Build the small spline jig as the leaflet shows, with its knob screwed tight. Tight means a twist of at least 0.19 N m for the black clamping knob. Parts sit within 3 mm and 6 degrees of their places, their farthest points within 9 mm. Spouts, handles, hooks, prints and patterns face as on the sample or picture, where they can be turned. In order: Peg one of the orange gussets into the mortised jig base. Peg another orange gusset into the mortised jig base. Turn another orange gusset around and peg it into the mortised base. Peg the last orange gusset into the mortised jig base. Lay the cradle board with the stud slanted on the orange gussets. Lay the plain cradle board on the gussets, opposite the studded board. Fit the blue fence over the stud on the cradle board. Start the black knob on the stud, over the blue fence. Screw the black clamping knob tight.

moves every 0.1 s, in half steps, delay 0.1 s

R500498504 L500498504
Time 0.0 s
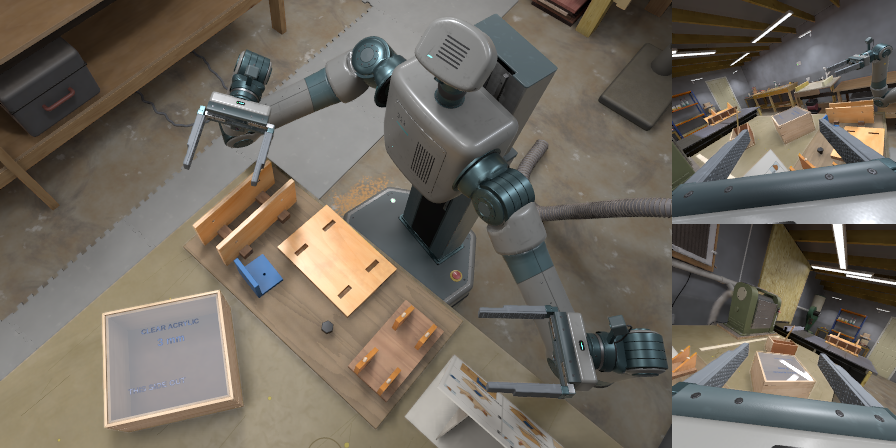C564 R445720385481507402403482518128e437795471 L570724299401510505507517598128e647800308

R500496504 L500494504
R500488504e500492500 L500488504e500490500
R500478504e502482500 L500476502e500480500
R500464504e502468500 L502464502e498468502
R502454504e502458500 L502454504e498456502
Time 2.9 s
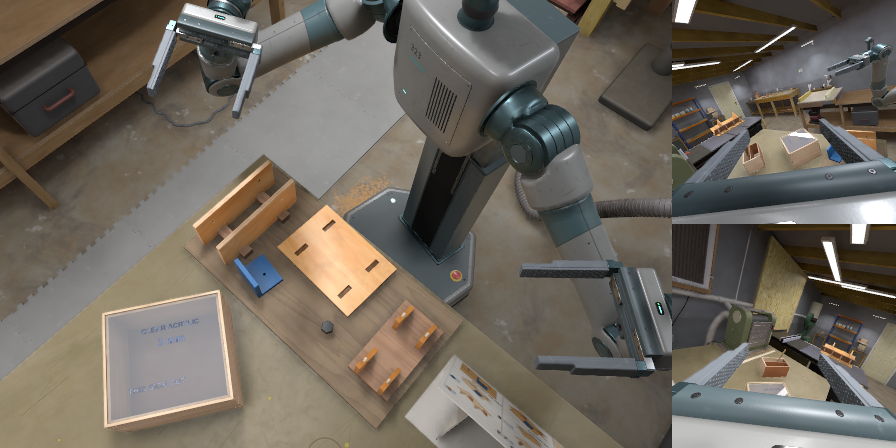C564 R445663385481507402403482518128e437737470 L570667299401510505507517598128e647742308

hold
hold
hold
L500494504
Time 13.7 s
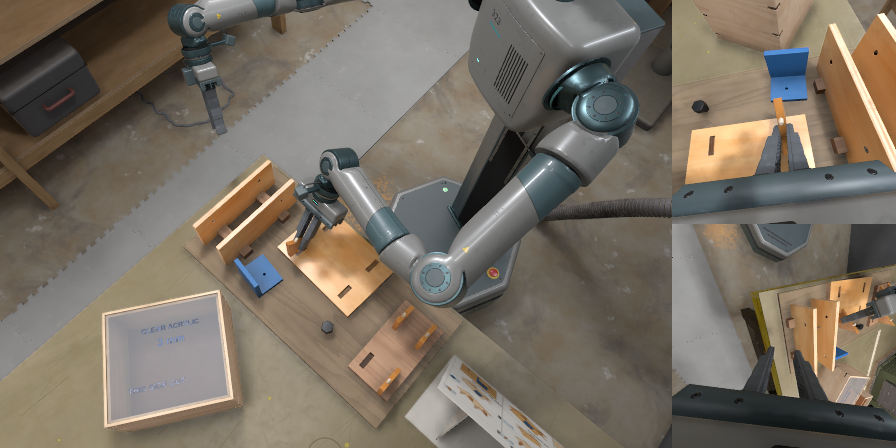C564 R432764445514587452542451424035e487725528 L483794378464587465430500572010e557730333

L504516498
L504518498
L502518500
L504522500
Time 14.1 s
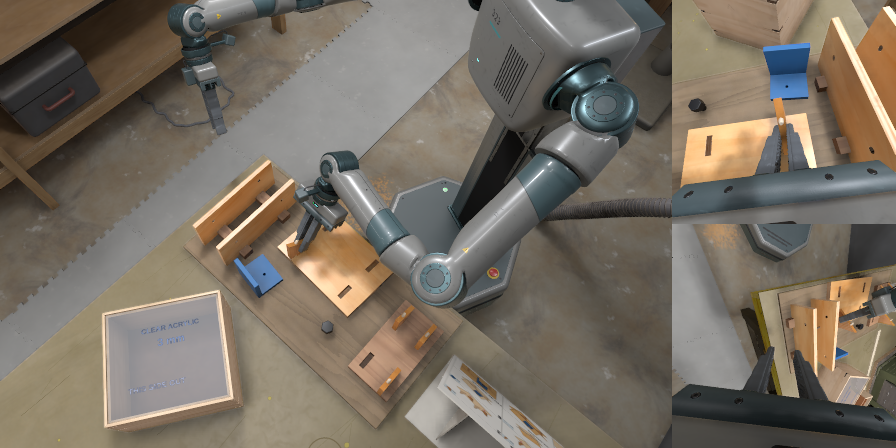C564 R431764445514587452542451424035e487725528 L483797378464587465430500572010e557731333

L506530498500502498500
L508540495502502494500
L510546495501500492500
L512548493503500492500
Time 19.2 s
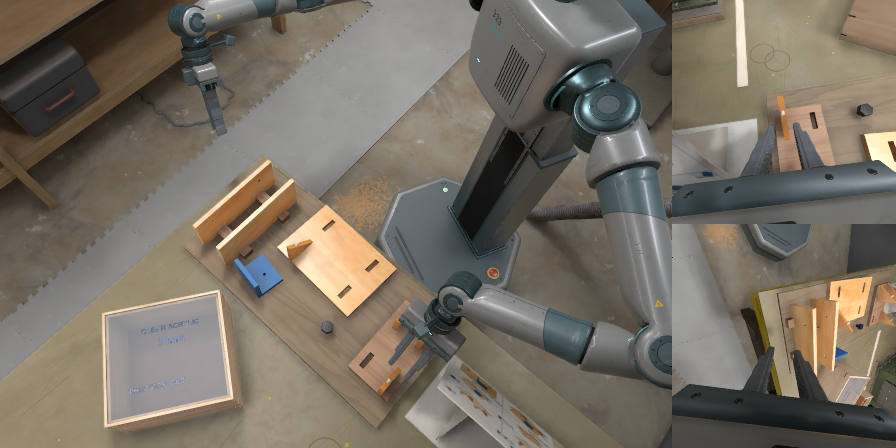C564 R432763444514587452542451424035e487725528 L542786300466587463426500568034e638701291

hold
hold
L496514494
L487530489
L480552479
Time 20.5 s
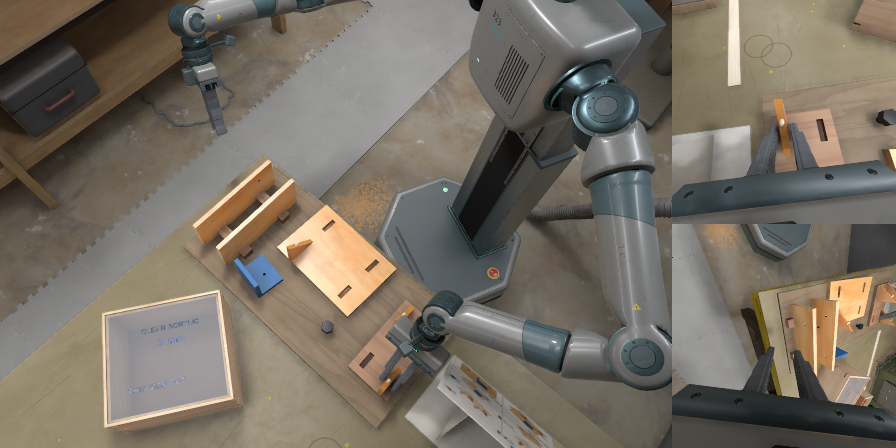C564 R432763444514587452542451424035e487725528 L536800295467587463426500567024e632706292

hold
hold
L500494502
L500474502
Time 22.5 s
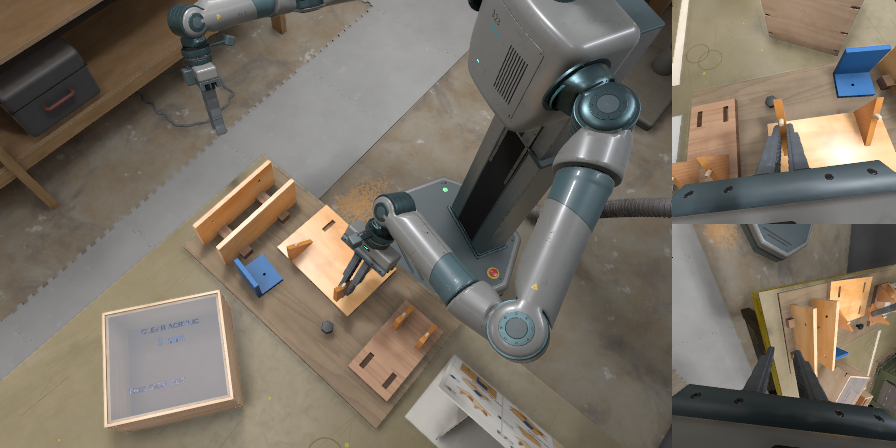C564 R431764444514587452542451424035e487725528 L511790348465586464430501571010e586715304

hold
hold
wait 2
L502498500
hold
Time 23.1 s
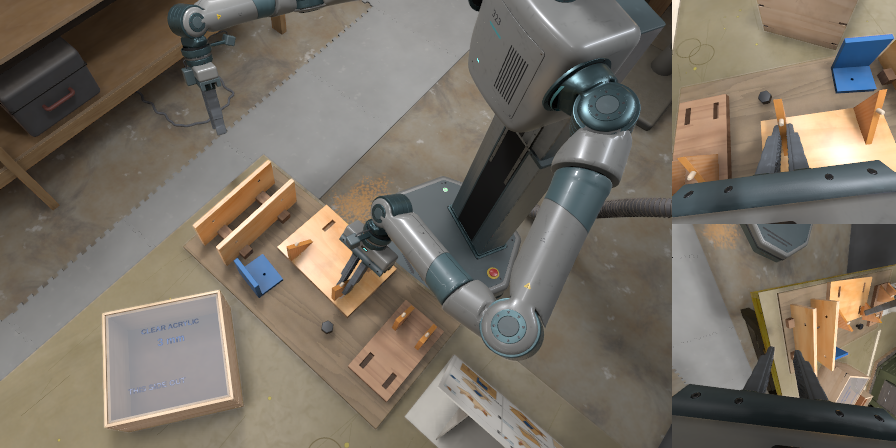C564 R432764444514587452542451424035e487725528 L510794349464586465430500571010e584719306

L504498498
hold
hold
L502498500
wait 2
L502504500500500498500
L502510502
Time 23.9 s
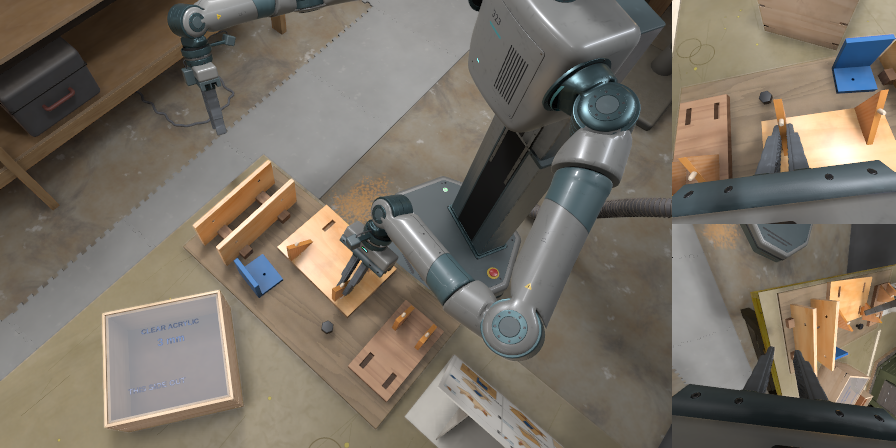C564 R432764444514587452542451424035e487725528 L510794349464586465430500571010e585719306

L502516502
L502518502
L502520502
L504522500502500500500
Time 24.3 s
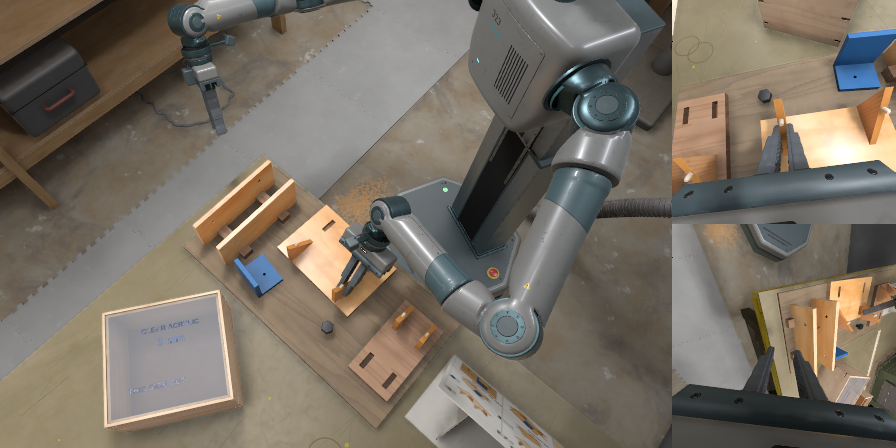C564 R431764444514587452542451424035e487725528 L510796349465587465430501571010e584720306

L506532498502500498500
L510540495504500496500
L512542495504500494500
L514548495503500492500e498512506
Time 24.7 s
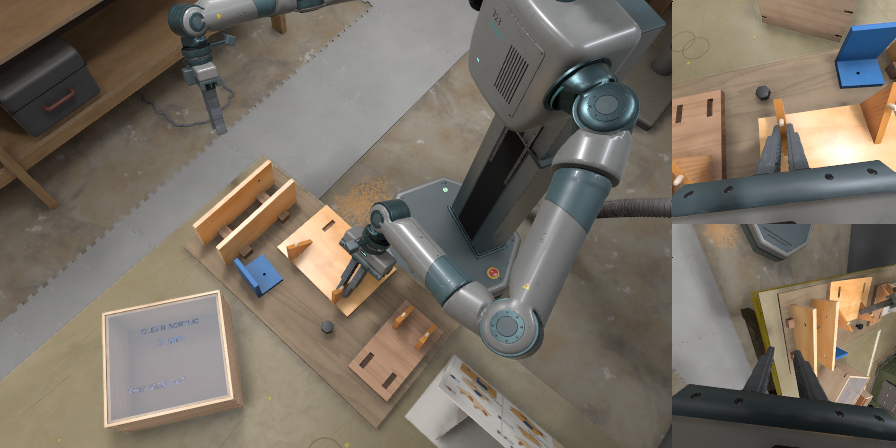C564 R432763445514587452542451424035e487725528 L510799349465587466430500572010e585722307

L515554493503500490500
L515556493
hold
hold
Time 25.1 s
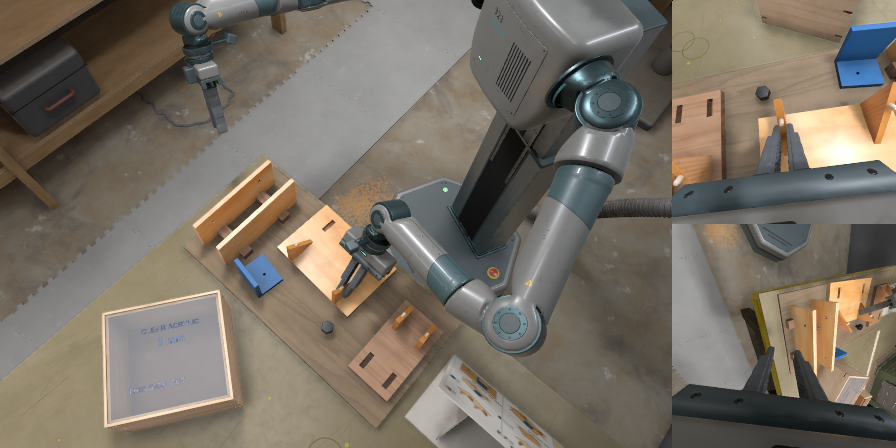C564 R432763445514587452542451424035e487725528 L510799349464587465430500572010e585721307

hold
hold
L510534495502500494500
L506514498502500496500
L504504500500500498500
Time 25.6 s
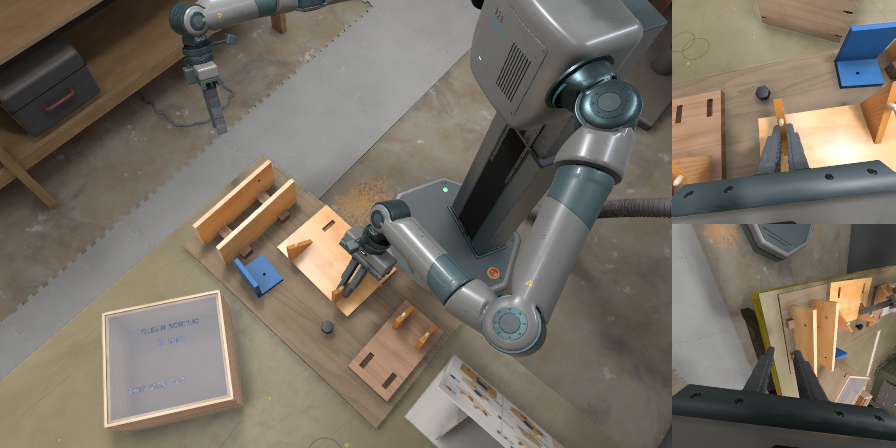C564 R432763445514587452542451424035e487725527 L510799349464587465430500572010e585722307

L502498500500500500500
hold
L502498500500500500519
hold
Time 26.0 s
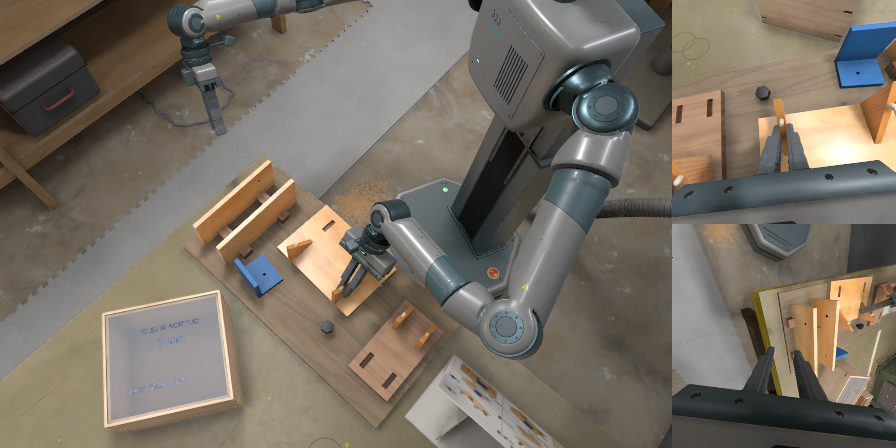C564 R431764444514587452542451424035e487725528 L510799349464587465430500572010e585722307

hold
hold
L502494502
L511476509
L521454518
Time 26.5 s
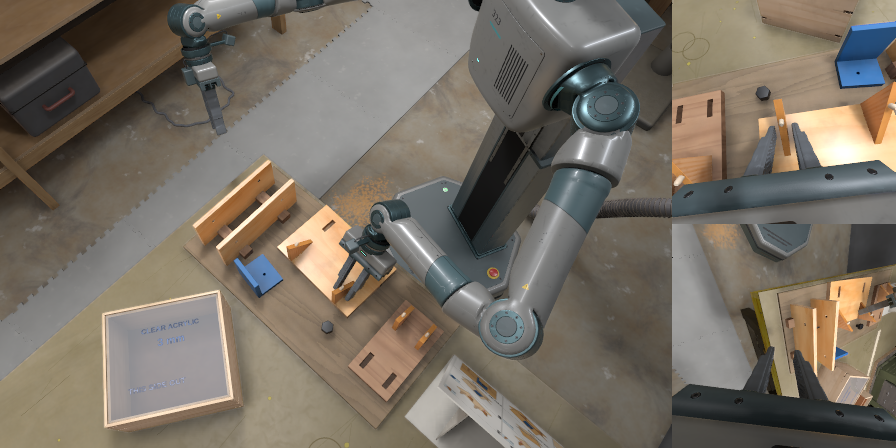C564 R431763444514587452542451424035e487725528 L510799349465587465430500572029e585722307

L536426525502500500500e495468492
L550412526504500496505e499456486
L573410504513498487500e532442467
L594422475524496476500e576432448
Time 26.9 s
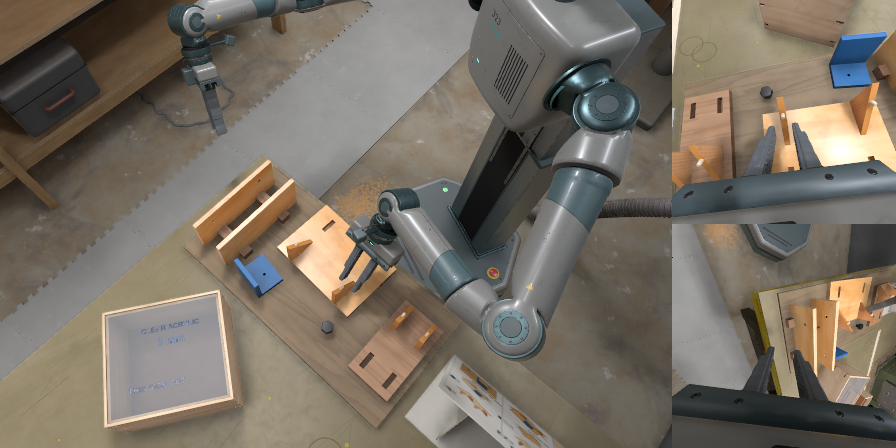C564 R432763444514587452542451424035e487725528 L515789352465587466430500572034e585717305

L616442443537494463500e622426437
L627462424545492456500e646428439
L624486418545492456500
L610508421539492463500
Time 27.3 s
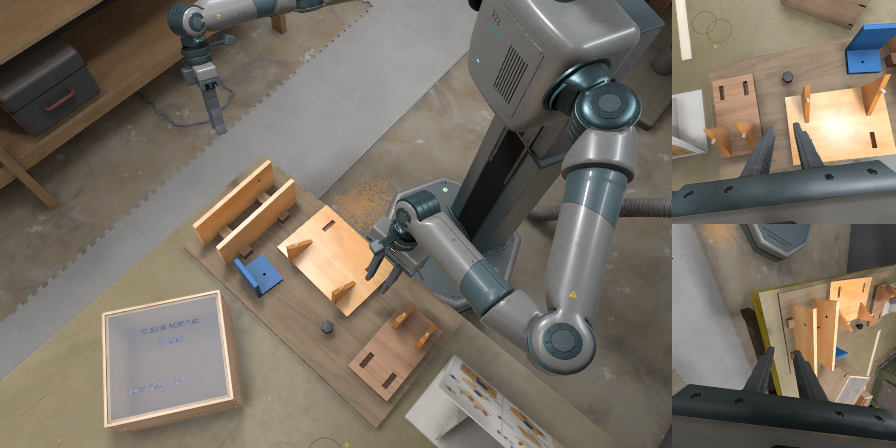C564 R432763444514587452542451424035e487725528 L532778345482596481429500570034e602706296

L580530444526496474500
L548540466515498485500
L521532486
L508518495
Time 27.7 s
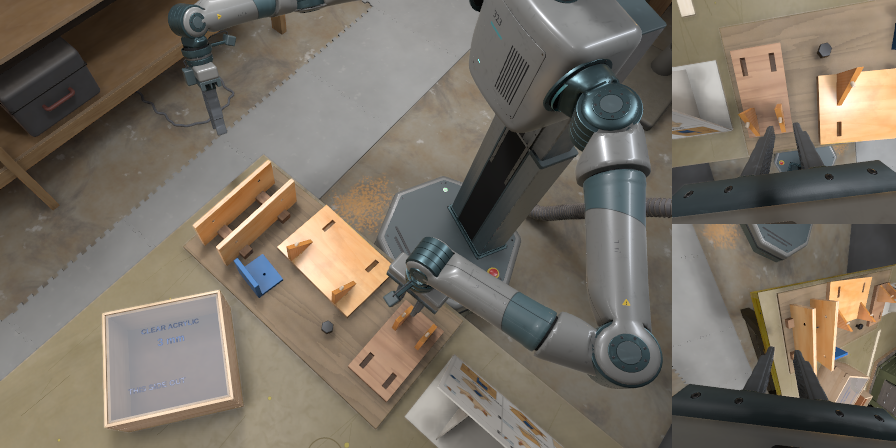C564 R432763444514587452542451424035e487725528 L547782334499600499426500568034e620702292

L504504500
hold
hold
hold
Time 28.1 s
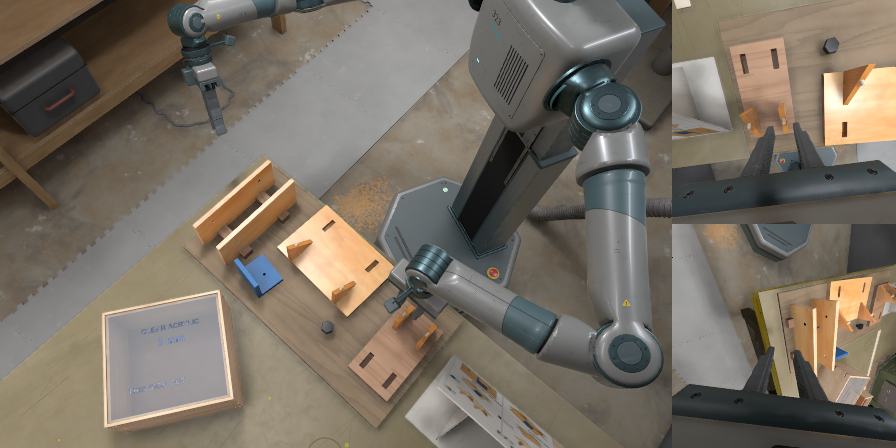C564 R431763444514587452542451424035e487725528 L548784334500600500426500568034e621703292

hold
L500498502
L500498504
hold
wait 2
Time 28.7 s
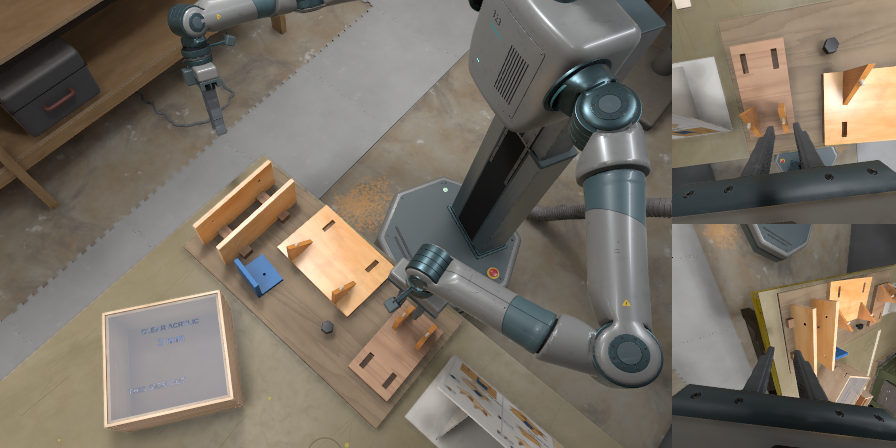C564 R432763444514587452542451424035e487725528 L548784334500600500426500568034e621703292

L502520502
L502542502
L502566502
L500576502
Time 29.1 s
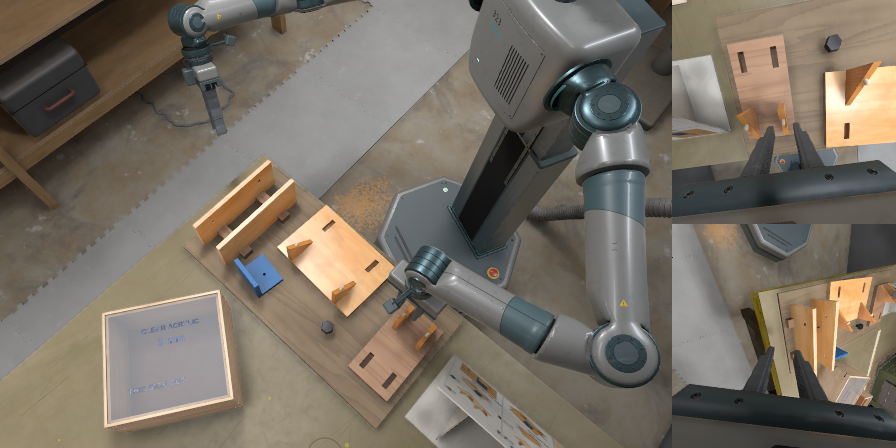C564 R432763444514587452542451424035e487725528 L548788334500600500426500568034e620704292

L502572502
L502558502500500500490
L502534500
hold
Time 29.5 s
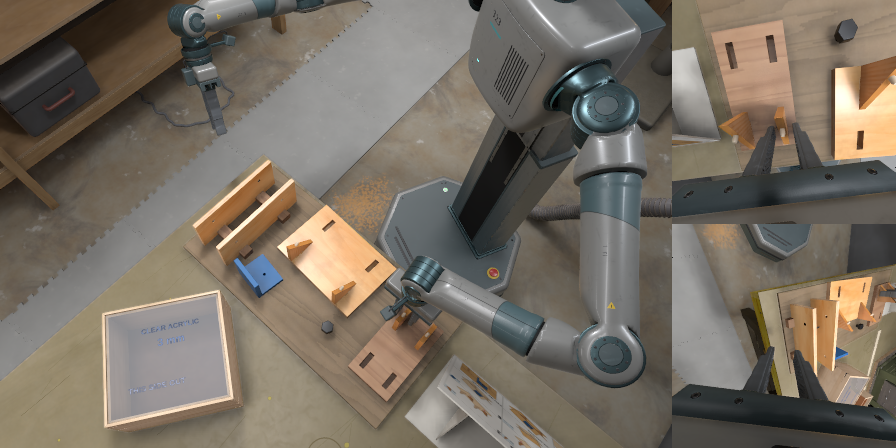C564 R432763444514587452542451424035e487725528 L548800334501600500426501567024e619709293

L502502502500500502500
L502498502500500502475
hold
hold
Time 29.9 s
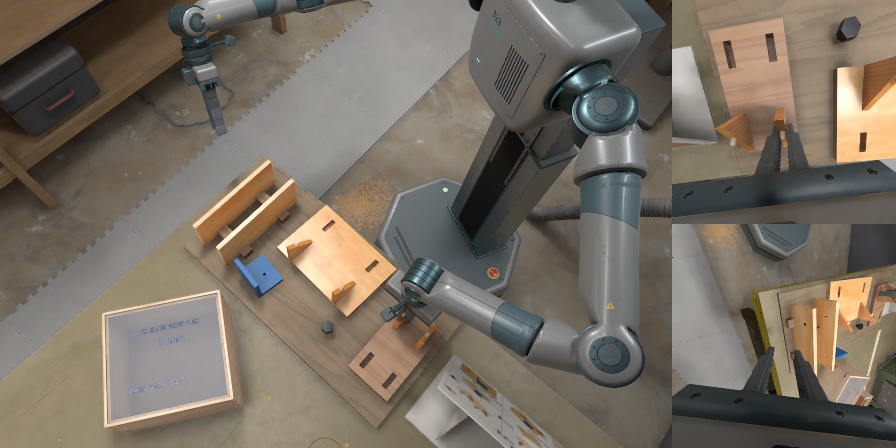C564 R432763444514587452542451424035e487725528 L548801334500600500426500567011e619710293

hold
L500494502
L502474502e494486498
L500450504e494476496
L493428515500506500500
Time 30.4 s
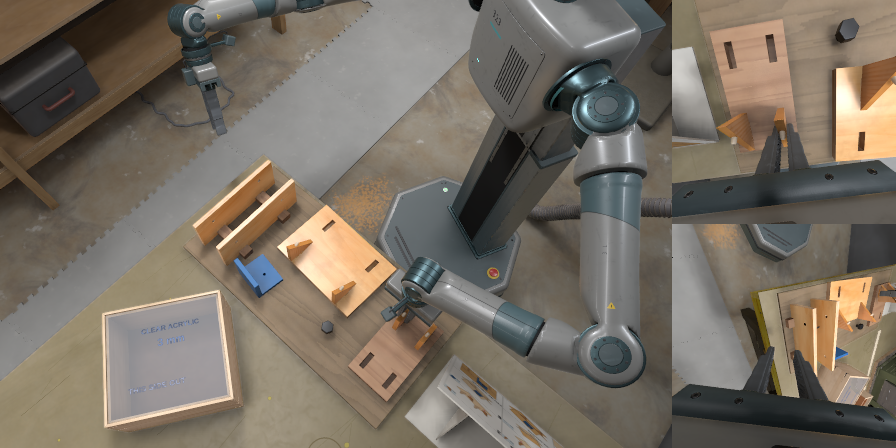C564 R432763444514587452542451424035e487725528 L548800334500600500426500567011e619710293

L482422527500516500500
L466428549500540500500
L453440564500562498500
L447456570500580498500
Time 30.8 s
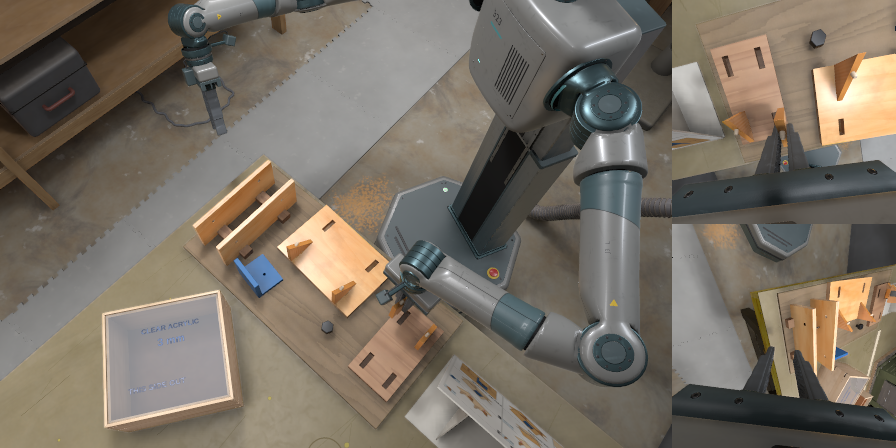C564 R432763444514587452542451424035e487725528 L545787339499600500436500577010e617705293

L449470568500586498500e409494519
L457480561500588500500e419492520
L460484557500588500500
L464488553500588502500
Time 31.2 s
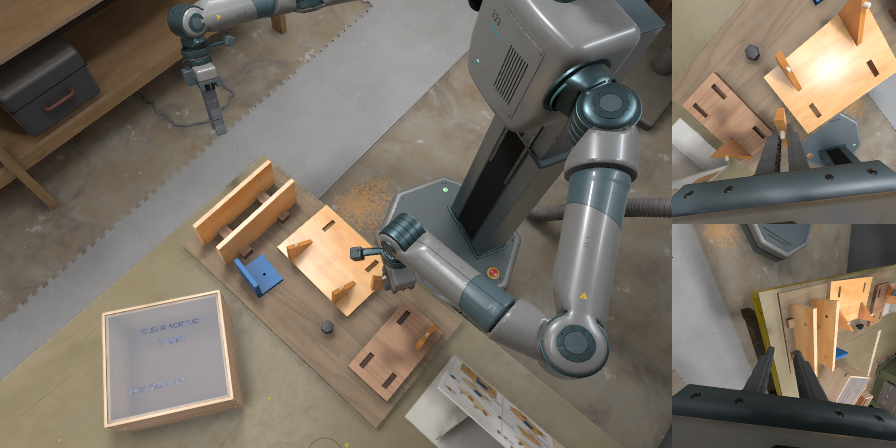C564 R431764444514587452542451424035e487725528 L536782350501600500481500598010e602704296

L466492551500588500500
L466496549500590500500
L465496547500590500500
L465496547502590500500
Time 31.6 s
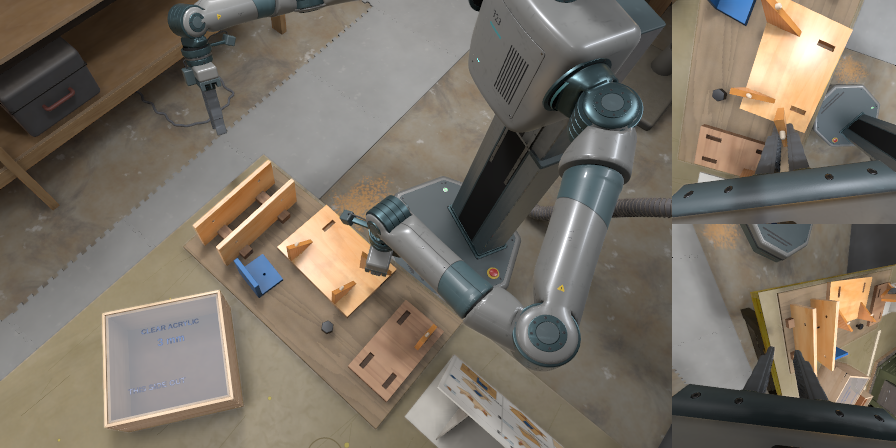C564 R432763444514587452542451424035e487725528 L530781357500600500527500596010e591704299

L467498547502588502500e444492526
L467500547500588502500
L469502546500590502500
L467502547500590500500
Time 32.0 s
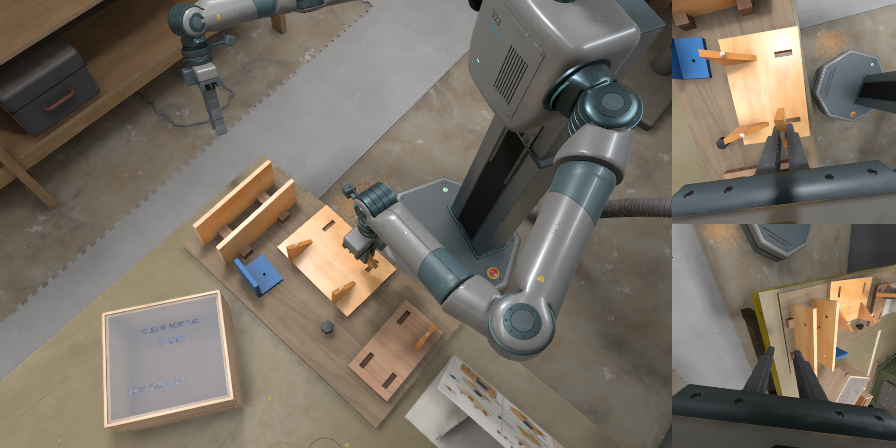C564 R432764444514587452542451424035e487725528 L523781366500600500576500565010e582703303

L467504547500590500500
L467506547500590500500
L465506547500590500500
L464510549500590500500
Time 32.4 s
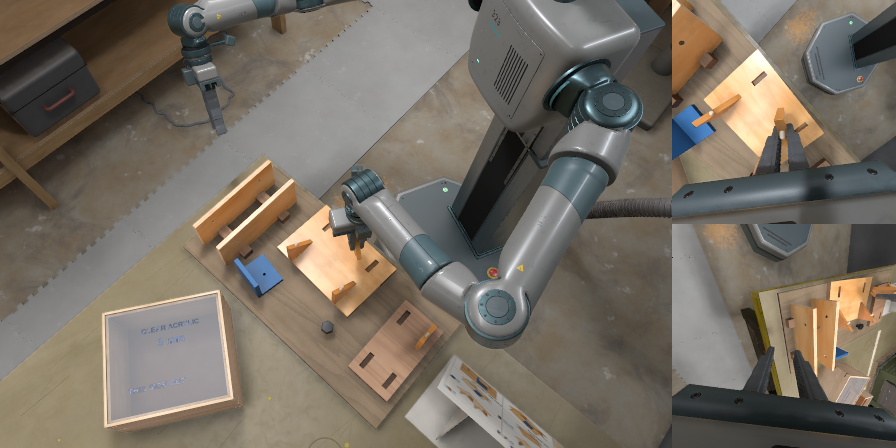C564 R431764444514587452542451424035e487725528 L518782374500600500599500517010e572703309

L462512553500588500500
L460518557500588502500e440498549
L457522561500588502500e438504555
L451532566500582502500e435510563
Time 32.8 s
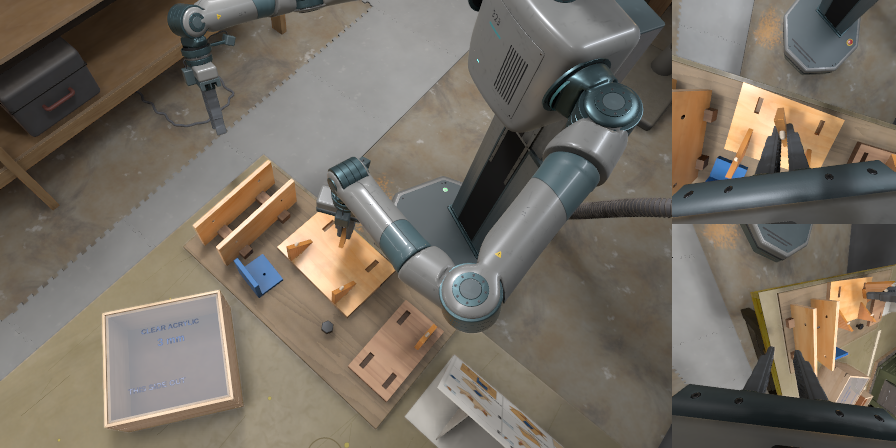C564 R431764444514587452542451424035e487725528 L512784382501600500596500471010e563703316

L451542570500574500500
L458548557500552500500
L471544542500532502500
L488530521
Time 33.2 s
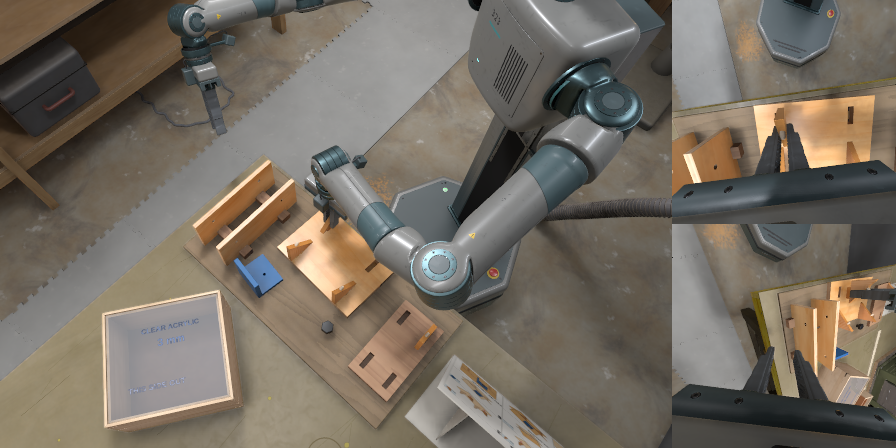C564 R431764445514587452542451424035e487725528 L502792394501600500572499431010e552705326

hold
L502502500
hold
L502498498500500500500
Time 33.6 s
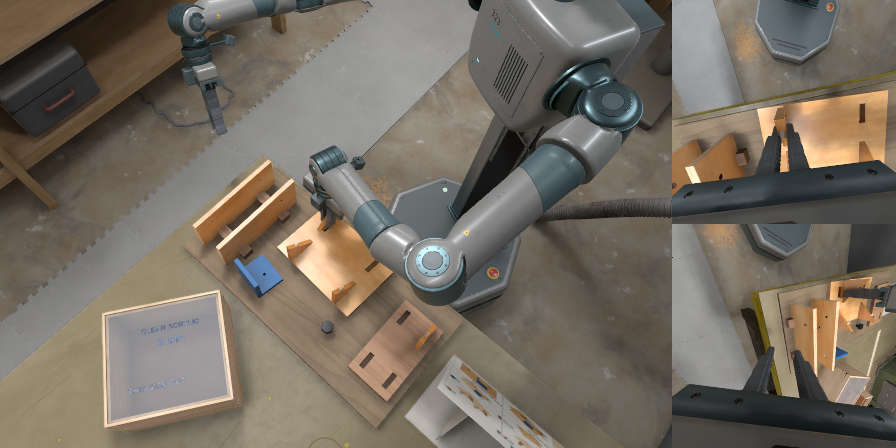C564 R432763444514587452542451424035e487725528 L501795396500600500570500429010e550708329

hold
L502504500
L504510500
L504516502
L504516500
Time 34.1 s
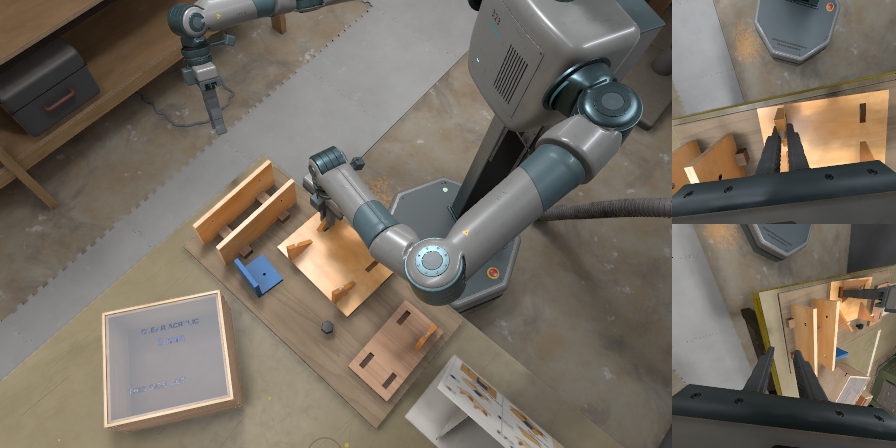C564 R431764445514587452542451424035e487725528 L501796396500600500570500429010e550708329

L502518500
L502522500
L504532498
L508540495500502498500
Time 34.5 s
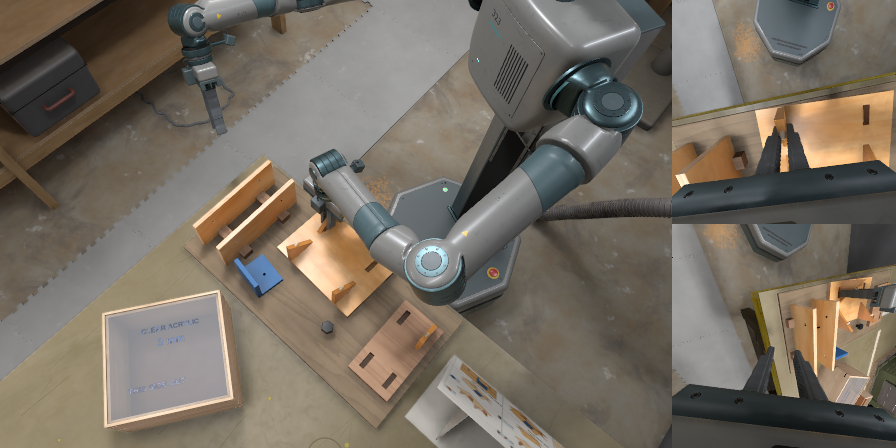C564 R432763445514587452542451424035e487725528 L501799396500600500570500429010e551710330

L510544495
L510546493498500496500
L512550493
L512552493
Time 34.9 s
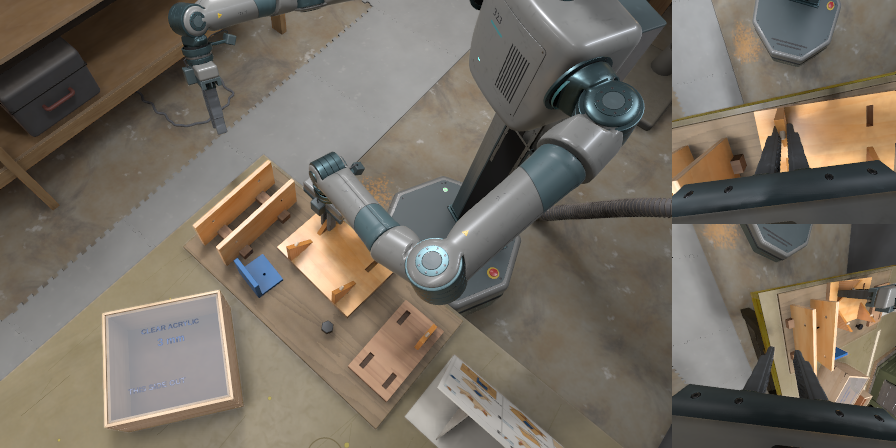C564 R432763445514587452542451424035e487725528 L501801396500600500570500428011e551711330

hold
hold
hold
hold
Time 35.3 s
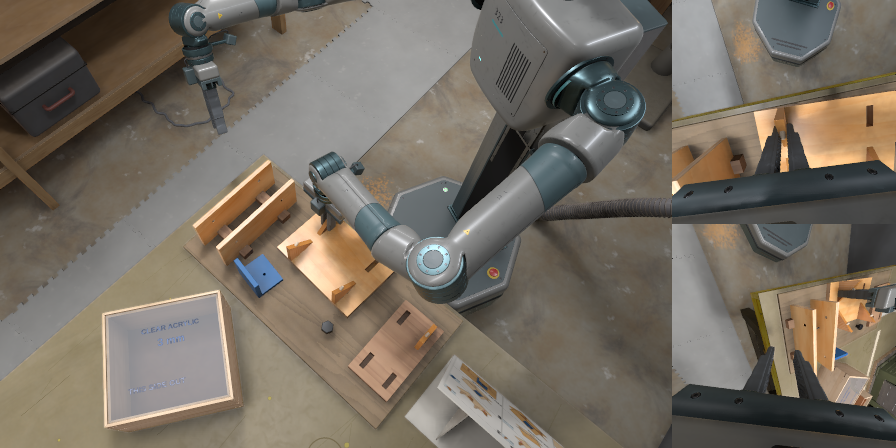C564 R432763445514587452542451424035e487725528 L501801396500600500570500428011e551712330

L508530495498500498500
L504512498500500500500
L502504500
L502498500
hold
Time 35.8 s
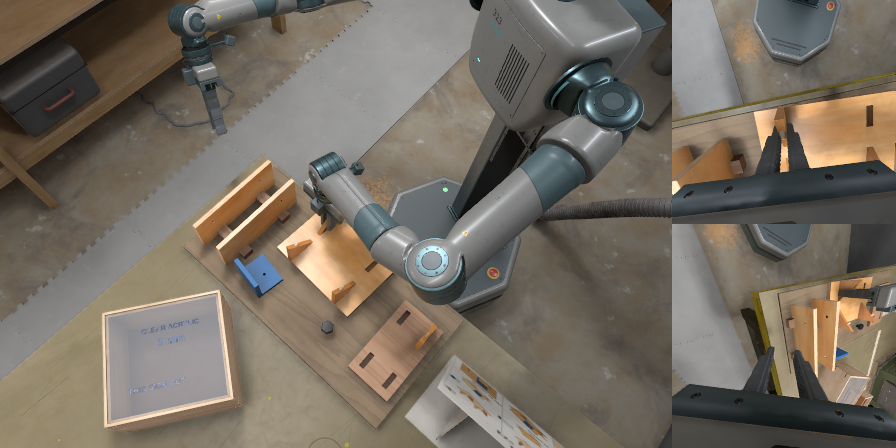C564 R431764444514587452542451424035e487725528 L501801396501600500570500428011e551711330

L504498500500500500519
hold
hold
L502498500
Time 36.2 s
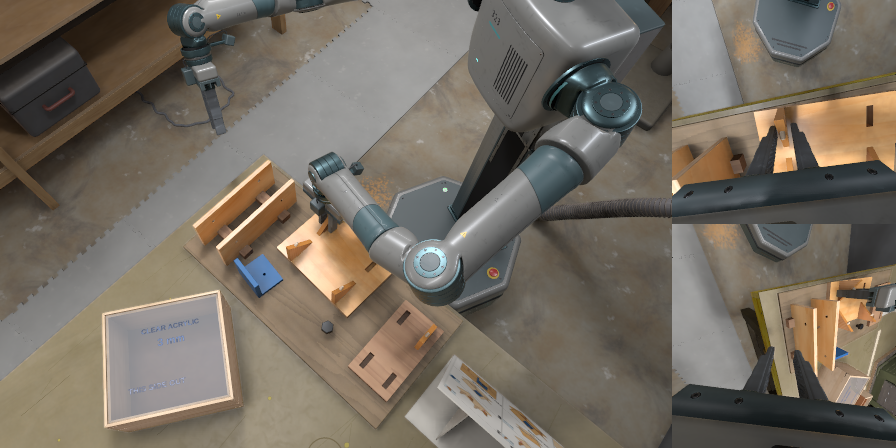C564 R431764445514587452542451424035e487725528 L501801396501600500570500429026e551711330

L502494500
L502478500
L502454500
L502424498
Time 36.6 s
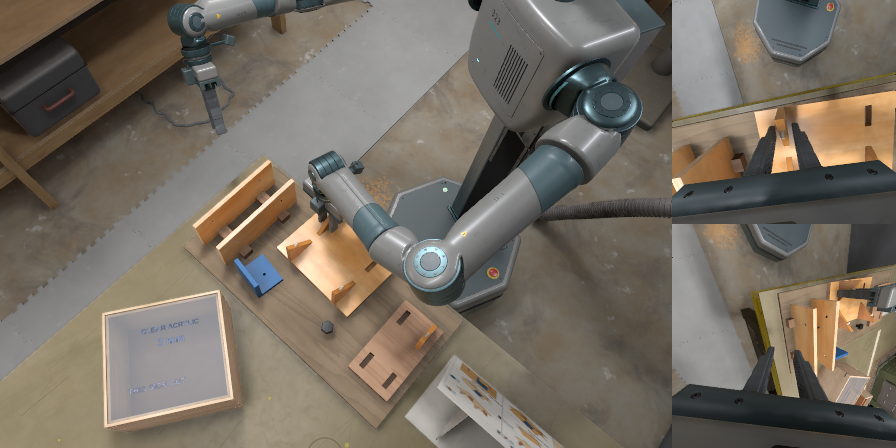C564 R431763445514587452542451424035e487725528 L501799396501600500570500428029e551711330

L506404496
L517394481
L535396461500500500504
L553402438
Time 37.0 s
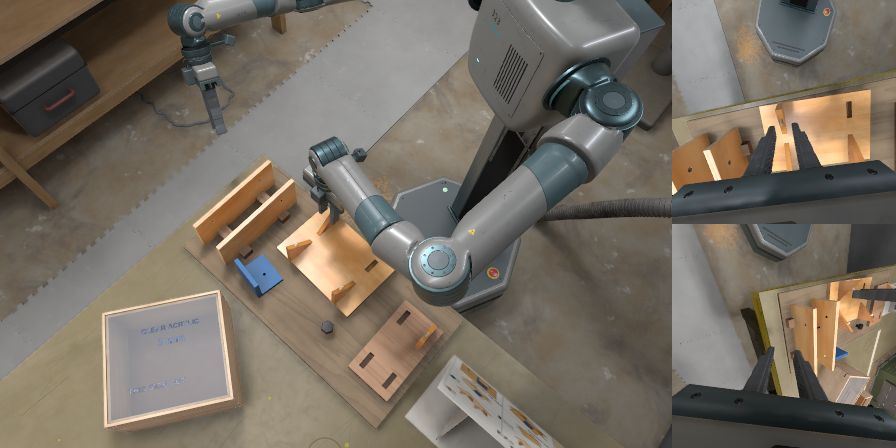C564 R431764445514587452542451424035e487725528 L502783394500600500570500429032e551702327

L566408421
L577420408500498498500e584448421
Re499504488 L583432403e596452420
L586446397500496498500
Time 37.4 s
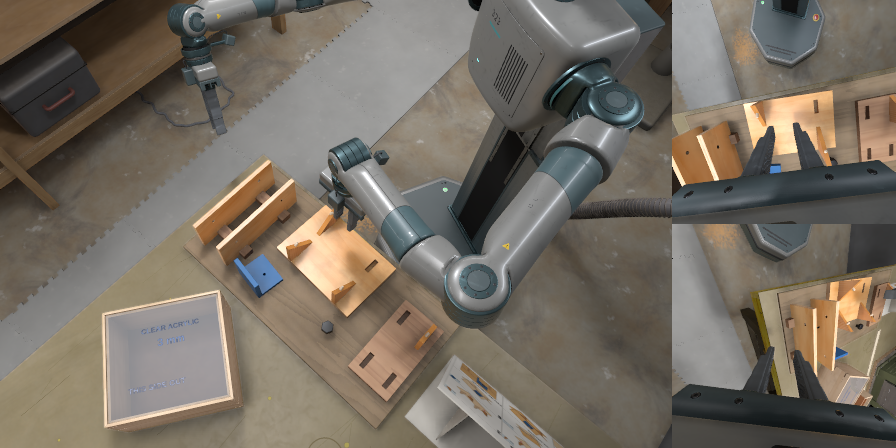C564 R432763444514587452542451424035e487725528 L513768381500600500570501429033e562693315

L590458395
L592470391500496498500
L592482389
L592496389498496500500
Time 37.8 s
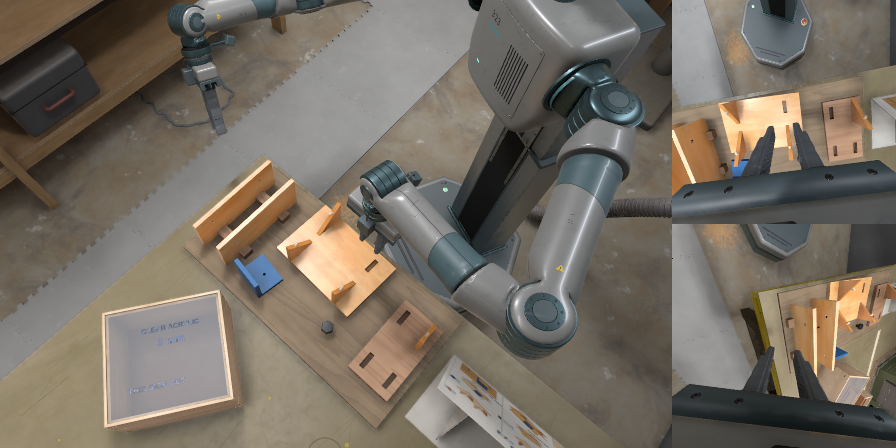C564 R431763444514587452542451424035e487726528 L526761365500600501571501430033e582687302

L592510391498496500500e639502453
L592524393e640506463
L590536395500496498500
L586550397
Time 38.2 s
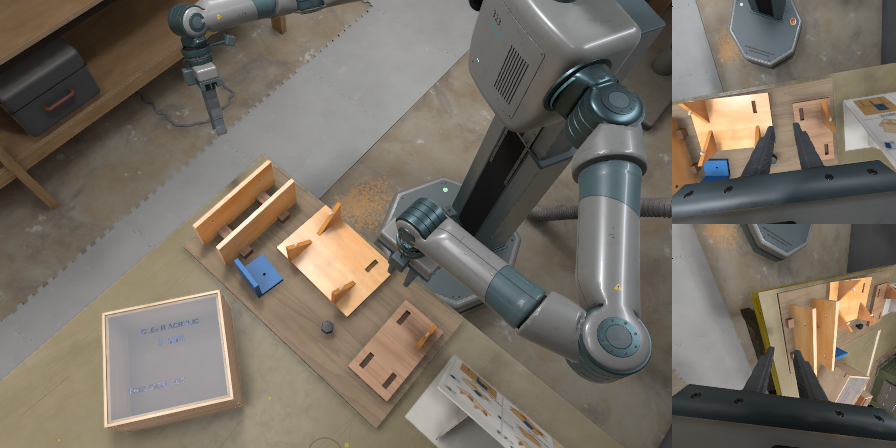C564 R432763444514587452542451424035e487726528 L543763344499600500573501431033e607687293

L583562401
L574574412498498500500
L565580427
L546574448
